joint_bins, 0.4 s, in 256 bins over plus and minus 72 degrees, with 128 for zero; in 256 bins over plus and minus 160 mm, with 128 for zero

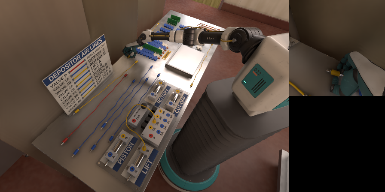R joints 7 59 49 86 -37 0, 387 -699 848, 27 31 -91, 75 -66 0, 12, tips 17 28 106, 17 66 108, 6 43 74, -10 40 66, -21 39 59. Torso joints 411. Base. Camera 623 235 1688, -23 -54 -81, -95 31 7

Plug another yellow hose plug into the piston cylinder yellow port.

130 127 126 128 127 126 26 128 130 129 128 126 128 128 128 128 128 128 128 128 128 128 128 128 128 128
